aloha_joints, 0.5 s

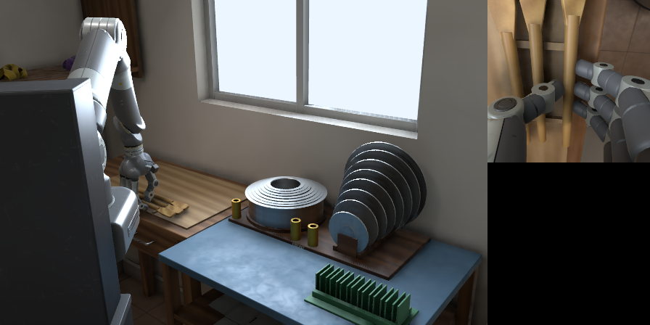R joints 1 55 5 88 -21 41 -138, 682 11 42, 5 -4 -100, -74 67 -6, 9, tips 0 -17 175, 30 15 178, 0 16 177, -30 16 178. Torso joints 790. Base. Camera -867 -350 721, 94 1 -34, -1 -100 -4
[0.020, 0.957, 0.081, 1.534, -0.375, 0.713, -2.417, 0.06, 0.000, -0.017, 0.175, 0.030, 0.015, 0.178, 0.000, 0.016, 0.177, -0.030, 0.016, 0.178, 0.790, 0.000, 0.000, 0.000]

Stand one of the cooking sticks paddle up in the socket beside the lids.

[0.040, 0.800, 0.074, 1.610, -0.432, 0.837, -2.479, 0.00, 0.000, -0.001, 0.168, 0.030, 0.007, 0.175, 0.000, 0.007, 0.174, -0.030, 0.006, 0.175, 0.790, 0.000, 0.000, 0.000]
